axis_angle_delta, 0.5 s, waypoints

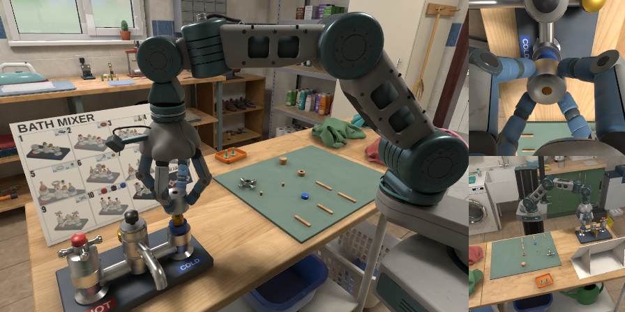R 385 506 170, 0 0 -100, 85 -53 0, 43, tips 0 -31 156, 31 0 157, 0 31 157, -31 0 157. Base. Camera -105 592 478, 84 -36 -41, -39 -92 2

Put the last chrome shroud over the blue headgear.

position: 0.0 0.0 -1.8; rotation: 1.00 -0.07 -0.01 0.5; gripper: 2.8; thumb: 0.0 1.0 -0.4; index: -1.8 0.0 -0.8; middle: 0.0 -1.9 -0.8; ring: 1.8 0.0 -0.8
base: 0.0 0.0 0.0
